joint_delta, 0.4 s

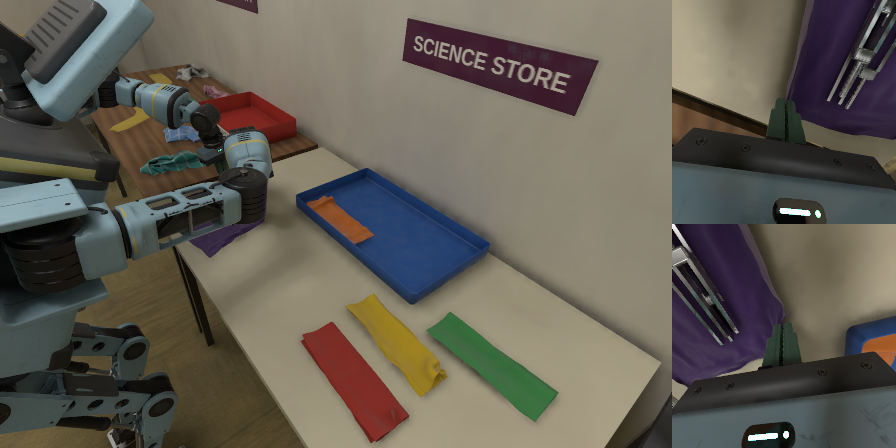R joints 111 1 -89 66 77 -85 -22, 576 34 46, 10 0 -100, 99 -4 10, 2. L joints 123 42 -108 95 89 -69 -31, 562 228 46, 10 -5 -99, -99 -11 -9, 2. Torso joints 373. Base. Camera 105 -842 714, 53 58 -62, 75 -66 2

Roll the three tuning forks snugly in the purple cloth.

R515545490638451506566501 L525546496617422510589501 B500500500
